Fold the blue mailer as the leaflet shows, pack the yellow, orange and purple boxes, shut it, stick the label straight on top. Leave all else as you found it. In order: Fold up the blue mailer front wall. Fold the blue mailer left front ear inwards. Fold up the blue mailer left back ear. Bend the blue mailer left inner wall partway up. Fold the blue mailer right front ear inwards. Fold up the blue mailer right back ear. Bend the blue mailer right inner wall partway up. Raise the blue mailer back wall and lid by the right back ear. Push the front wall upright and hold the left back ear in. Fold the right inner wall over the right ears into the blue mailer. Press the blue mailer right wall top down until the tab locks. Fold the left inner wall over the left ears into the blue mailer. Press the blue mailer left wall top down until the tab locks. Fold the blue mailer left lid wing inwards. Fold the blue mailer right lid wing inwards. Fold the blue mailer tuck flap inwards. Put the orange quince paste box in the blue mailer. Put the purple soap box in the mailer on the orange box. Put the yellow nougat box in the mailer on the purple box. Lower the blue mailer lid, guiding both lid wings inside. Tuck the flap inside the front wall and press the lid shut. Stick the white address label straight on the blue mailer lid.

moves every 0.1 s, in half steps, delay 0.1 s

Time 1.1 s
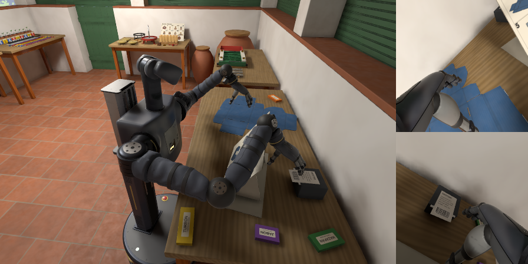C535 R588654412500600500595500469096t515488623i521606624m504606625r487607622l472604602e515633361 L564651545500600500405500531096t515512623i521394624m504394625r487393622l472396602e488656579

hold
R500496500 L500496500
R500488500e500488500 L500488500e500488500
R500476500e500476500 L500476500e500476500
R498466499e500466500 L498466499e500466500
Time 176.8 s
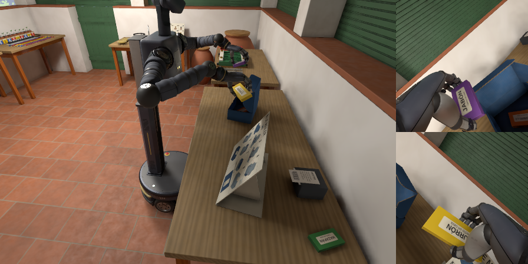C535 R553611504543590510587456521052t516512624i521579626m504579625r487579621l473576609e450589441 L572611622537590478423544546081t515501625i521405626m504404625r487405622l472407608e493598711

hold
hold
hold
hold
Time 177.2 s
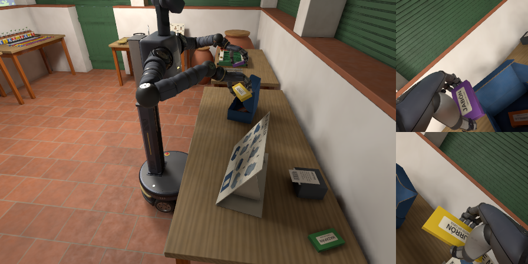C535 R553610503543590510587456521052t516512624i521579626m504579625r487579621l473576609e450588441 L571610622538590478423544546081t515501625i521405626m504404625r487405622l472407608e493599710

hold
hold
R504508514499502502500 L509542484504500505500
R508518530500504504500t499514499 L518586469506500510500
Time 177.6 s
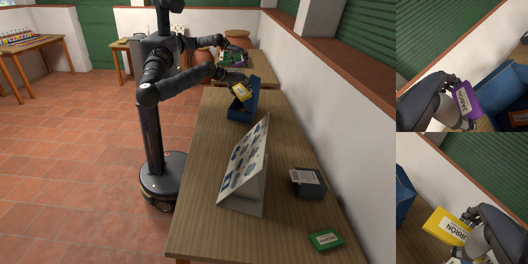C535 R553610503543590510587456521052t516512624i521579626m504579625r487579621l473576609e450588441 L571610622538590478423544546081t515501625i521405626m504404625r487405622l472407608e494599710

R515526541500506507500 L519602460508502514500
R518530548500506507500 L510600459510502518500
R517536561500508507500 L496596456511502520500
R519542571499510509500 L486592452513504521500
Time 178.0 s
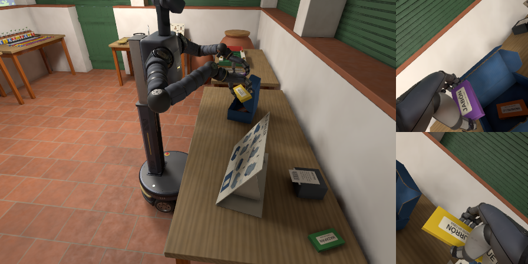C535 R556616511539592508590460517053t515511625i521579626m504579625r487579621l473576609e461596443 L574632614527595483419532549081t515501625i521405626m504404625r487405622l472407608e501614702

R522548580498510511500 L489586447516506523500
R526550582499510513500 L499582442515504525500
R522544573500510512500e583540560 L518580438513504521500
R517534558500508507500 L533578440510504515500
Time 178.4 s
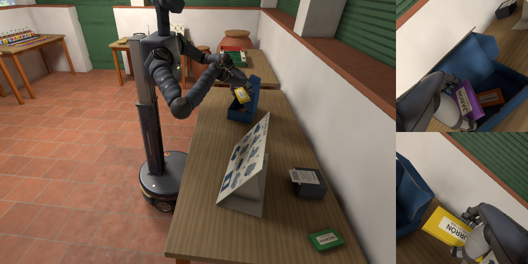C535 R560627528532595505594468510053t515511625i521579626m504579625r487579621l473576609e483610455 L572652603509599494417511554081t515501625i521405626m504404625r487405622l472407608e510625688

R511524541500504504500 L534564450507504509500
R505514526500502504500 L529548462504502505500
R502506513 L518526481t501488501i501505501
L506508494500500500500
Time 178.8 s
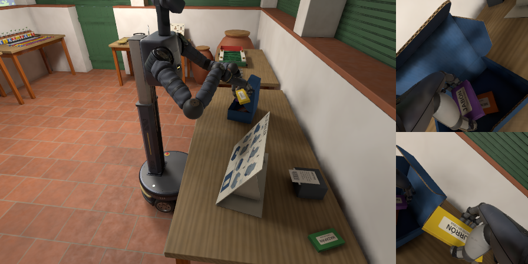C535 R563633538527596504596473506053t515511625i521579626m504579625r487579621l473576609e493615464 L579667591500600500418500557081t515500625i521405626m504404625r487405622l472407608e518632674

hold
hold
hold
hold
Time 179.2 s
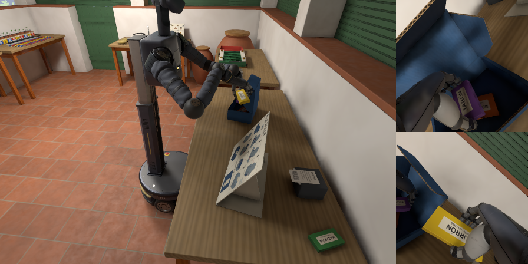C535 R563633539527596504596473506053t515511625i521579626m504579625r487579621l473576609e494615464 L579668591500600500418500557081t516500625i522404626m504404625r487405622l472407608e518632673

hold
R499498502500502500500
Rt501514498 L499498502
Lt499488500m499503500
L500498500
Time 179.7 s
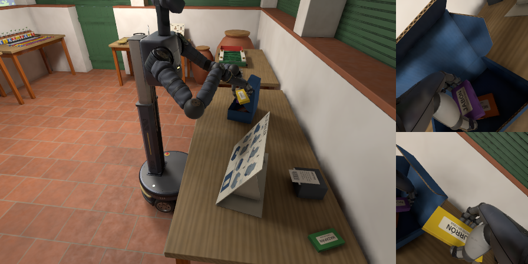C535 R563633539527596504596473505053t515511625i521579626m504579625r487579621l473576609e494615464 L579668591500600500418500557081t516500625i522404626m504404625r487405622l472407608e518632673

hold
R498498499 L500514500
L500542500
L498564499
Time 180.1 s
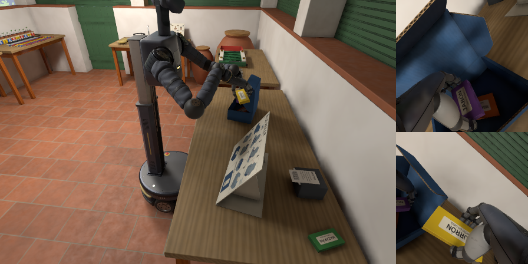C535 R563633539527596504596473505052t515512624i521579626m504579625r487579621l473576609e494615464 L580669591500600500418500557081t516500624i522404626m503404625r487405622l472407608e518633673

R500500500 L500568500
L499556502
L499534502
L500516500t499494501i500503500m500502500r500502500
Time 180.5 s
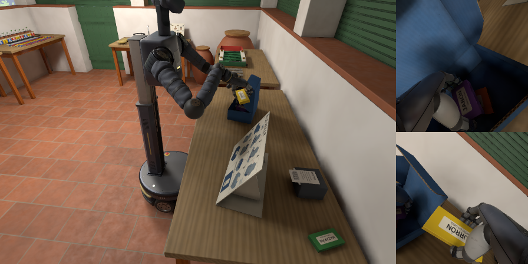C535 R564633539527596504596473505052t515512624i521579626m504579625r487579621l473576609e494615464 L579683591500600500418500557081t516500624i522404626m503404625r487405622l472407608e514637671

Lt500499500i500501500m500501500r500500501
L498502499t500501500i500498500m500498500r500498500l500499499
Lt500502500i500497500m500497500r500497500l500497499
Lt500503500i500496500m500496500r500496500l500496498
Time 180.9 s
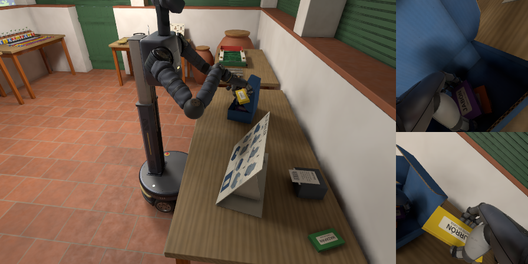C535 R563633538527596504596473505052t515512624i521579626m504579625r487579621l473576609e494615464 L580685591500600500418500557084t516502624i522403626m503404625r487404622l472407608e514638671

Lt500508499i500493499m500493500r500493500l500492496
Li500496499r500494500
Lm501497500l500496498
Li499500500m501499500
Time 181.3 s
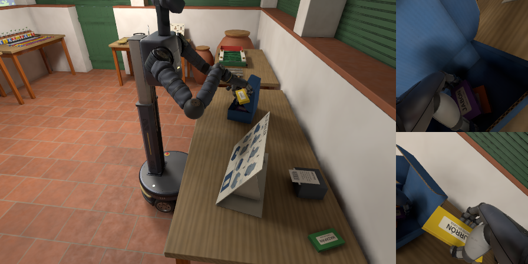C535 R563633538527596504596473505052t515512624i521579626m504579625r487579621l473576609e494615464 L579685591500600500418500557096t516509624i522397625m503397625r487397622l472399604e514638671

Ll500499500
Lt499500500i500499500
hold
hold
Lr501499500
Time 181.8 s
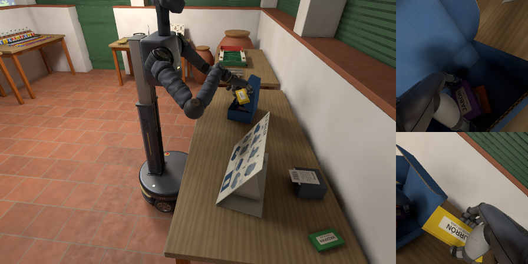C535 R563633538527596504596473505052t515512624i521579626m504579625r487579621l473576609e494615464 L579685591500600500418500557096t515511623i521395625m504396625r487396622l472398604e514638671

L500480500
L500448500e517478510
R495498504 L489424507t500488501i500508501m500508500r500508500l500507503
R488498512 L468412519t500484501i500512501m500512500r500511500l500510505
